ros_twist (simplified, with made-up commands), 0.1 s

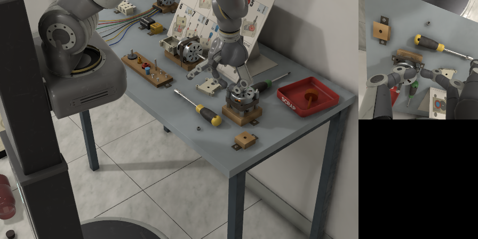R 504 -8 99, 0 0 -100, -40 92 0, 8, tips 0 -17 158, 30 123 158, 0 15 160, -30 123 158. Camera -217 -1133 1046, 34 70 -62, 88 -47 -4

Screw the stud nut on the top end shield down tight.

twist: {linear: {x: 0.000, y: 0.000, z: 0.000}, angular: {x: 0.00, y: 0.00, z: 0.00}}
gripper: {position: 0.009}
thumb: {thumb_x: 0.000, thumb_y: 0.000, thumb_z: 0.000}
index: {index_x: 0.000, index_y: 0.000, index_z: 0.000}
middle: {middle_x: 0.000, middle_y: 0.000, middle_z: 0.000}
ring: {ring_x: 0.000, ring_y: 0.000, ring_z: 0.000}
